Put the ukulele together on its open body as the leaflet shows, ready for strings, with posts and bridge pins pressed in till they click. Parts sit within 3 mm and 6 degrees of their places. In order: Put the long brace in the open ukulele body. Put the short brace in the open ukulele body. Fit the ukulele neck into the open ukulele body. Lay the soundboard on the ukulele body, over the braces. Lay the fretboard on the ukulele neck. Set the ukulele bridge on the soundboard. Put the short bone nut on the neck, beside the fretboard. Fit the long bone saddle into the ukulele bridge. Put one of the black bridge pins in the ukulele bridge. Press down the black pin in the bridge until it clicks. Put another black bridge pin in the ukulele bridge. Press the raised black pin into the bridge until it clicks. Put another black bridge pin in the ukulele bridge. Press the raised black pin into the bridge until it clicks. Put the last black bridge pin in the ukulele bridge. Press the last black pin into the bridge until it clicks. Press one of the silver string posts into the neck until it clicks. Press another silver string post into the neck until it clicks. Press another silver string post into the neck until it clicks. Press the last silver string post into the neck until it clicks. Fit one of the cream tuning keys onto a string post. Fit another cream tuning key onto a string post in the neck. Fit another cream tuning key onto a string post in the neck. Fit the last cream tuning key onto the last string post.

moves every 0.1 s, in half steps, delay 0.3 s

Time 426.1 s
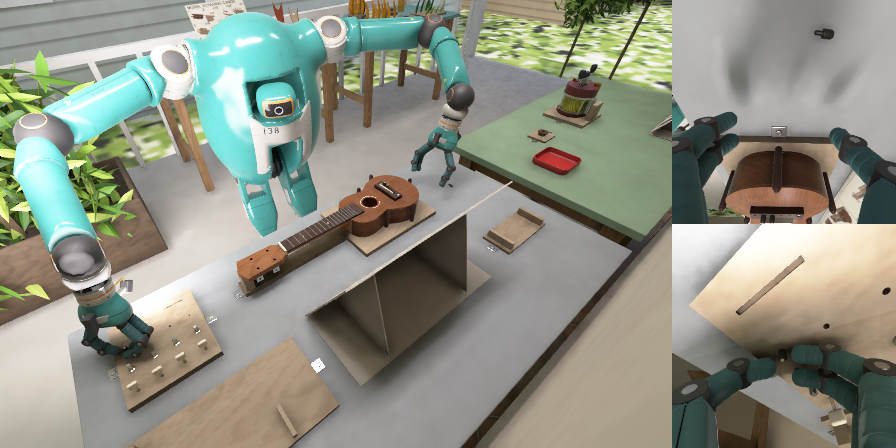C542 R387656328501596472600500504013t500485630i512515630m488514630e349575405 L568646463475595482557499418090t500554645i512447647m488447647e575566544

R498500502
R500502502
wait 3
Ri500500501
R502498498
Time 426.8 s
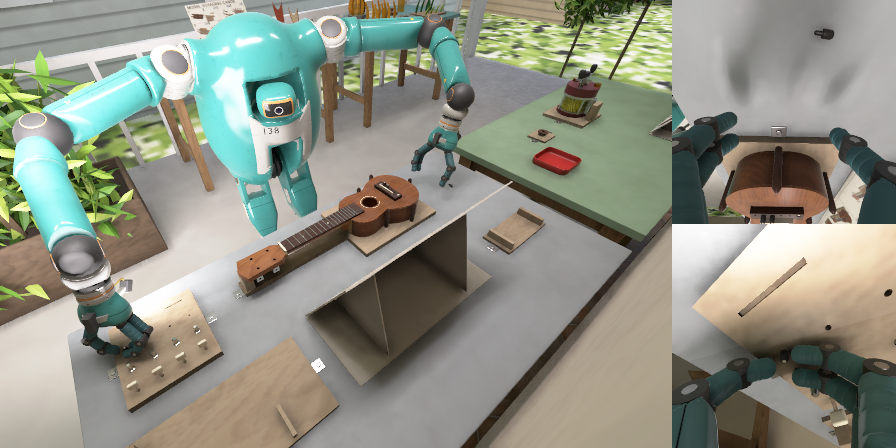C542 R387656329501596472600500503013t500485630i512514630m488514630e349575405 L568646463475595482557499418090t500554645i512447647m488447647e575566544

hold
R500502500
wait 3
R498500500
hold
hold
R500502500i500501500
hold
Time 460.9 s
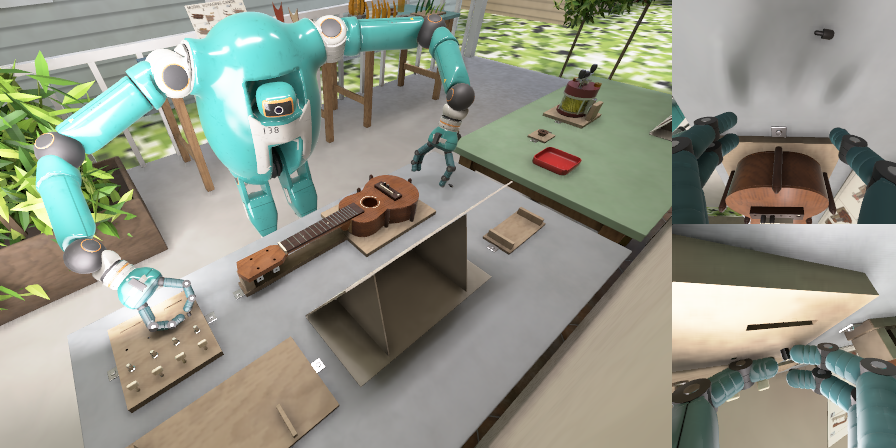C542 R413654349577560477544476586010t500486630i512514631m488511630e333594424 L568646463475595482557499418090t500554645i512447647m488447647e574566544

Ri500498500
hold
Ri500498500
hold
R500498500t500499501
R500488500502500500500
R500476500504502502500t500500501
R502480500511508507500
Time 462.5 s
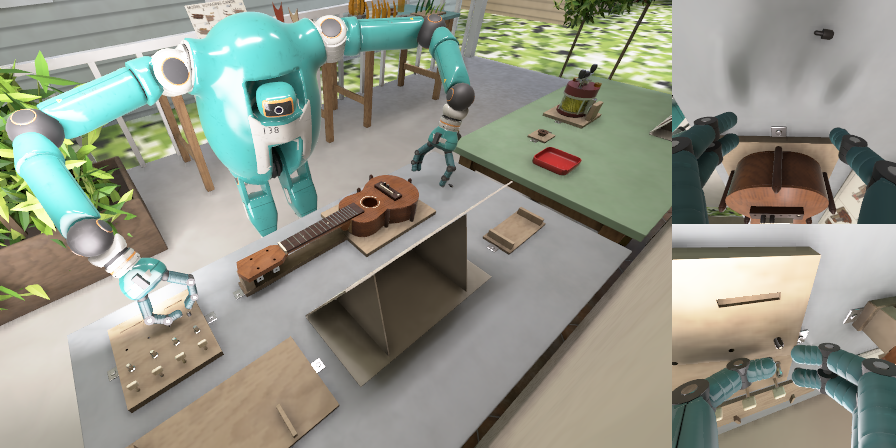C542 R414651349554582480570469564013t500484630i512514630m488514630e337576414 L568646463475595482557499418090t500554645i512447647m488447647e575566544

R504502498516544536500
R504502500512538531500
R502502500509530523500
R500502500506522517500
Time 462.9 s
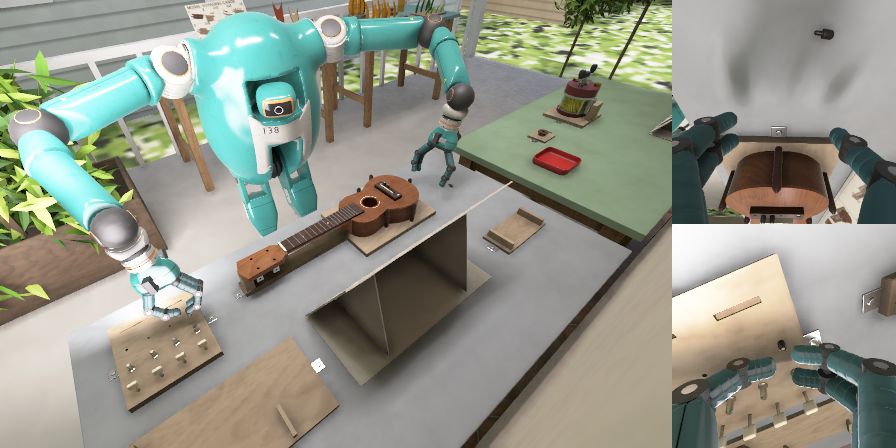C542 R413651349522596485594483530013t500484630i512514630m488514630e347574406 L568646463475595482557499418090t500554645i512447647m488447647e575566544

R502502500503514512500
R502502500501506506500
hold
hold
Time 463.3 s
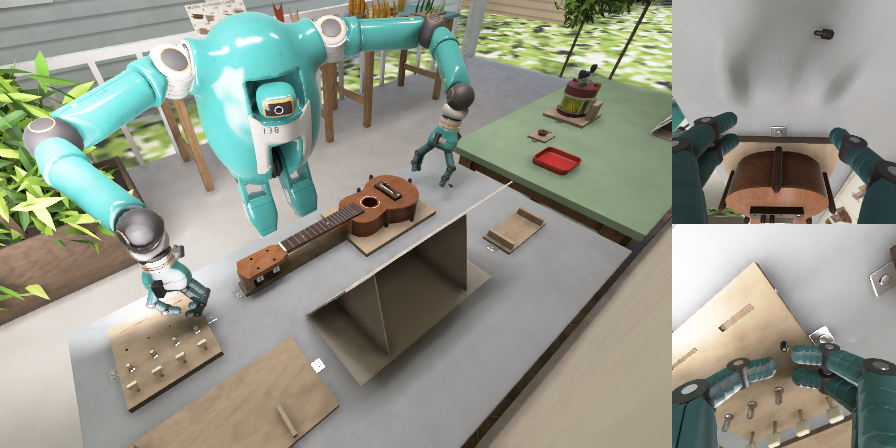C542 R413652349501599489600500506013t500484630i512514630m488514630e356576401 L568646463475595482557499418090t500554645i512447647m488447647e575566544

hold
R500510500
R500520500
R500522500
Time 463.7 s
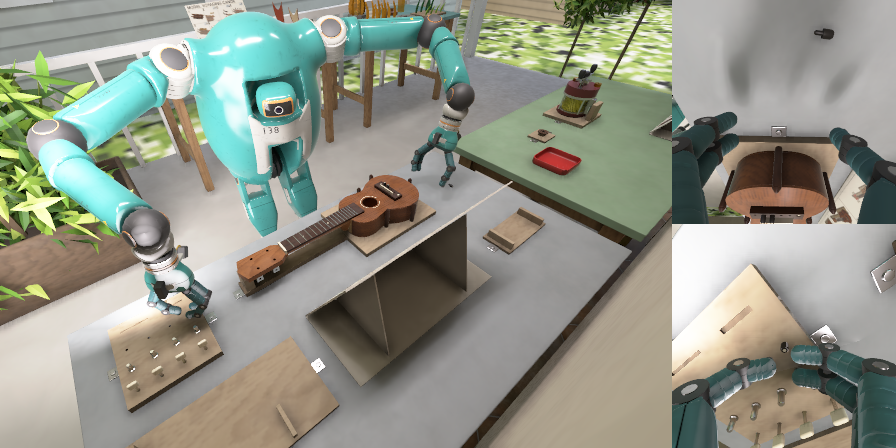C542 R413652349498599490600503503013t500484630i512514630m488514630e357577400 L568646463475595482557499418090t500554645i512447647m488447647e575566544

R500518500
R500510500
hold
hold
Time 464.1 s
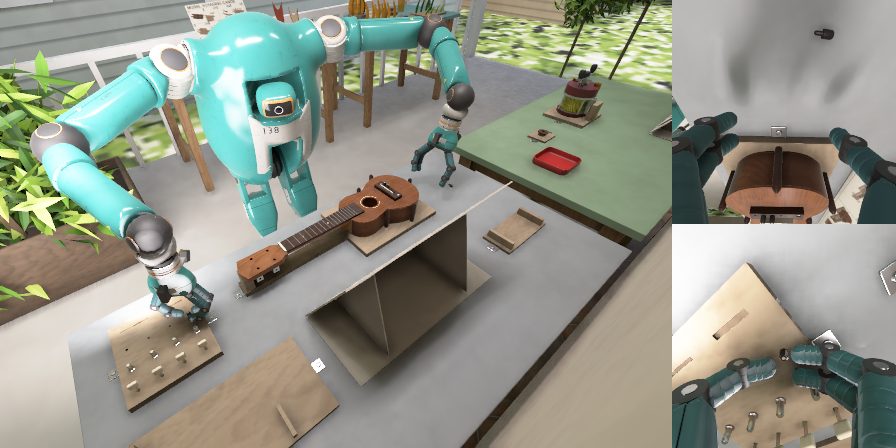C542 R413656349498599490600502503013t500484630i512514630m488514630e358579400 L568646463475595482557499418090t500554645i512447647m488447647e575566544

Rt500504499i500496500m500496500
Rt500505499m500495500
Rt500505500i500495500
Rt500504500i500495500m500495500
Rt500503500i500495500m500495500
Rt500498500i500501500m500495500
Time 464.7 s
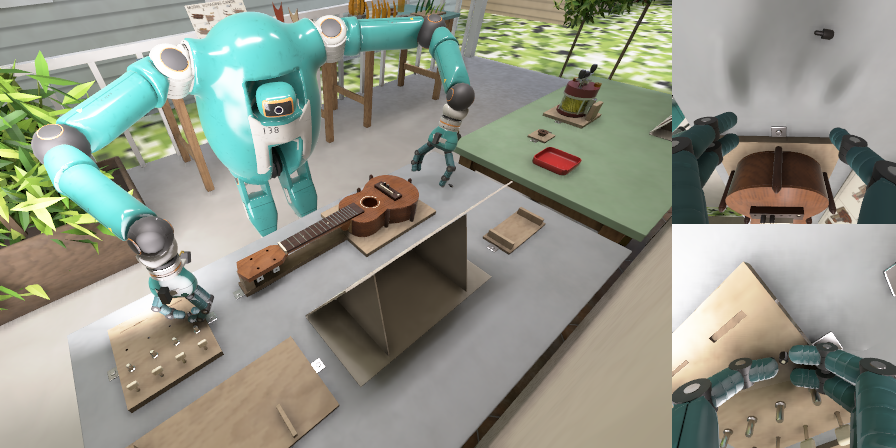C542 R413657349498599490600502503007t500487629i512512630m488512630e358579400 L568646463475595482557499418090t500554645i512447647m488447647e575566544

Rt500500499i500499499m500500499
Rt500503498i500497498m500500499
Rt500505497i500495498m500499498
hold
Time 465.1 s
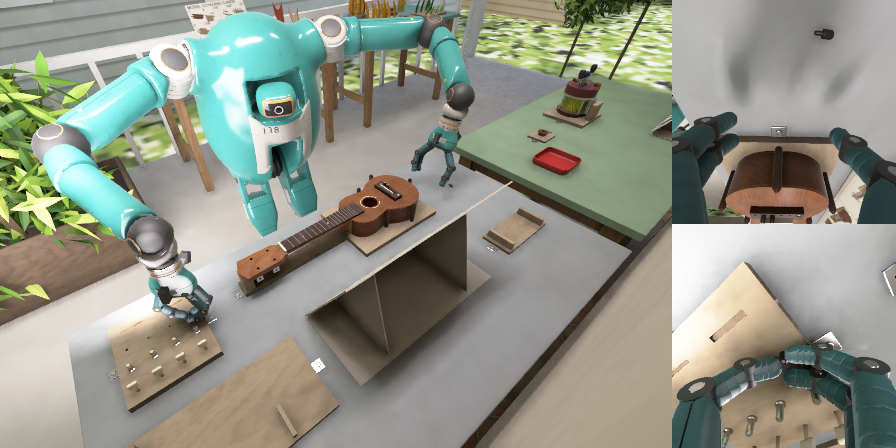C542 R413656349498599490600502503001t500489630i512509631m488506631e358579400 L568646463475595482557499418090t500554645i512447647m488447647e575566544

Rt500504498m500498499
Ri500494497
hold
R500498500t500504498
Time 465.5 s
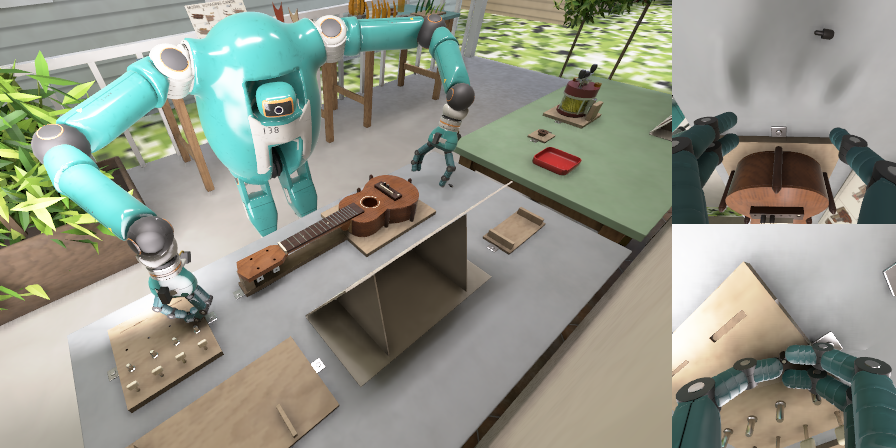C542 R413656349498599490600502503000t500490629i512509631m488505629e358579400 L568646463475595482557499418090t500554645i512447647m488447647e575566544

R500494500
hold
hold
hold
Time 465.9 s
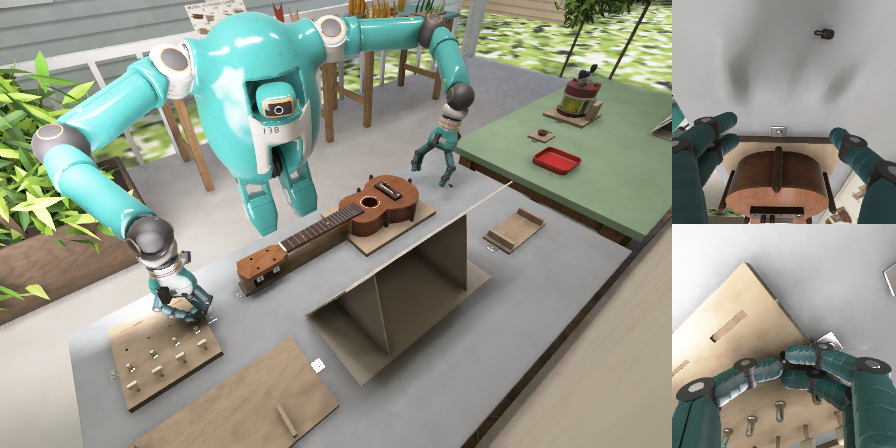C542 R413656349498599490600502503000t500490629i512510631m488504628e358579400 L568646463475595482557499418090t500554645i512447647m488447647e575566544

R500488500
R504474502
R515462510500502498500
R533454524502504498500
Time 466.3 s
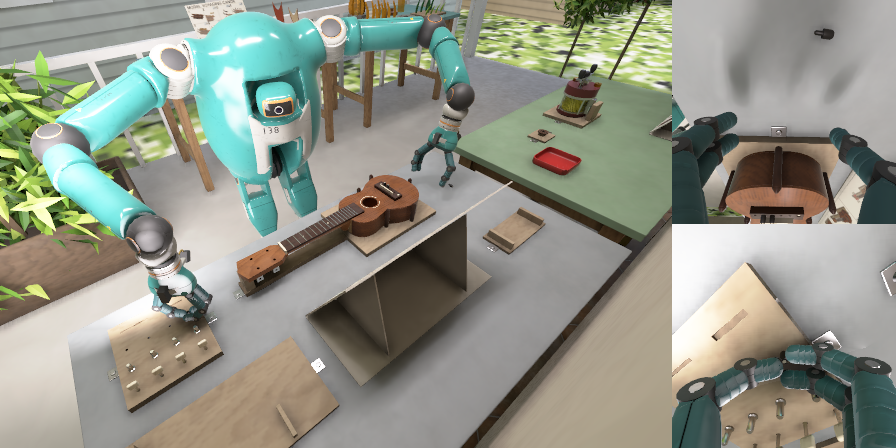C542 R413656349498599490600502503000t500490629i512510631m488504628e358579400 L568646463475595482557499418090t500554645i512447647m488447647e575566544

R557448542502506500500
R581450557500508500500
R594458568500510500500e542494481
R597464571500512498500e554498480
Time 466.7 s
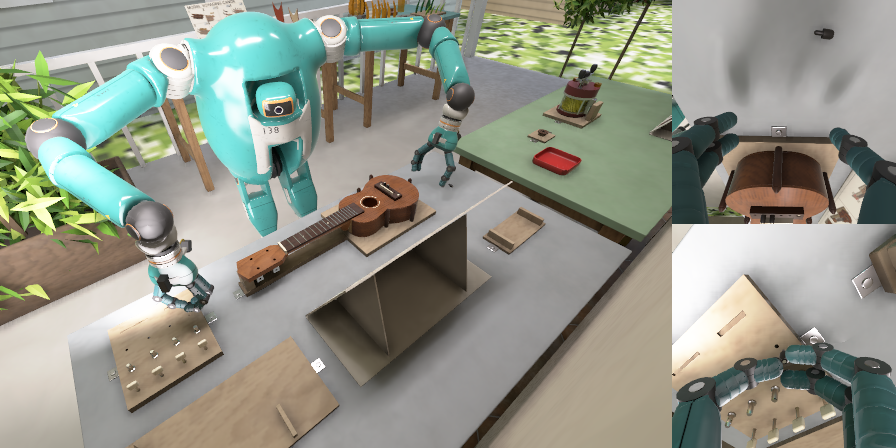C542 R416648351499599490600501502000t500490629i512510631m488504628e358576400 L568646463475595482557499418090t500554645i512447647m488447647e575566544

R599468571500510498500e562506479
R601472571500508498500e574510479
R601478573502508500500e583512482
R603476573500510498500e591508487 L502498500500500500500
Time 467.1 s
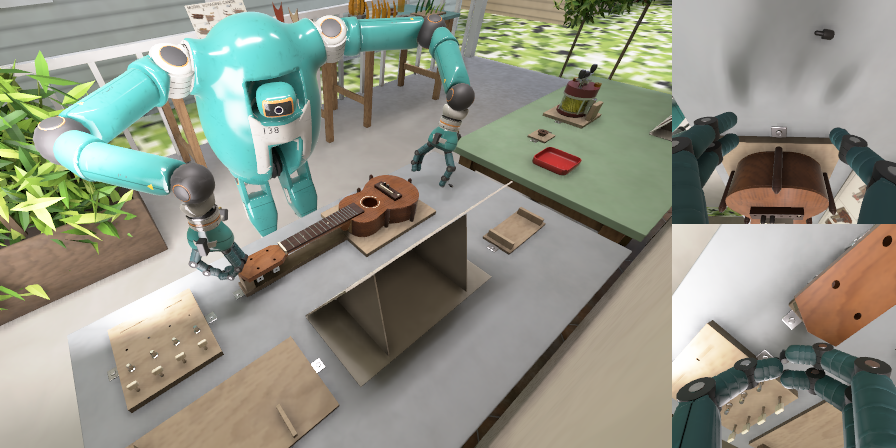C542 R436638365499599490600501494000t500490629i512510631m488504628e366574396 L568646463475595482557499418090t500554645i512447647m488447647e575566544

R601482573500510498500
R601484573502508498500
R601486573500508498500
R601488575500508498500
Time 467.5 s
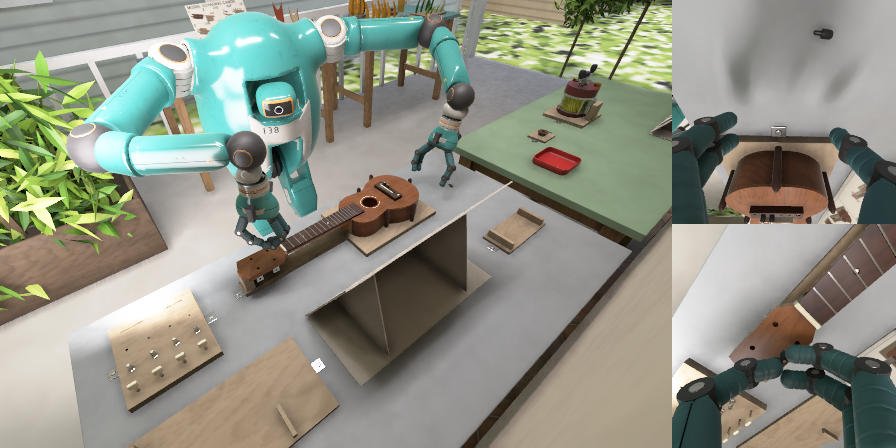C542 R458632381499599489599500488000t500490629i512510631m488504628e384576392 L568646463475595482557499418090t500554645i512447647m488447647e574566544

R603490575500508498500
R603490573500508498500i500493496m500499500
R601492573500510498500
R601496575500510498500
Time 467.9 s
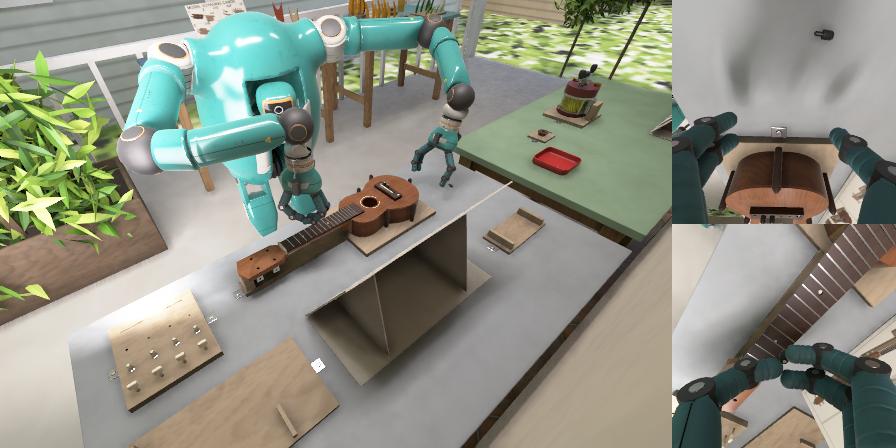C542 R480629398499599490598499481000t500490629i512510631m488504628e407579393 L568646463475595482557499418090t500554645i512447647m488447647e574566544

R603500575500508498500e607488556
R603502573500508498500
R601508573498510496500
R595516570498510496500
